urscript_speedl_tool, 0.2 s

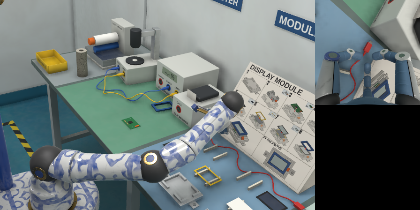R 242 803 1167, -12 81 57, 75 -30 59, 24, tips 0 -20 133, 17 10 133, -17 10 133. Base. Camera 847, 3 52 85, 100 -6 0

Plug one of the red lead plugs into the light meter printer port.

speedl(in_tool([-0.003, 0.002, 0.019, -0.01, 0.00, 0.05]), a=5)
rq_move(211)
set_thumb([0.000, 0.000, 0.000])
set_index([0.000, 0.000, 0.000])
set_middle([0.000, 0.000, 0.000])
set_base([0.000, 0.000, 0.00])
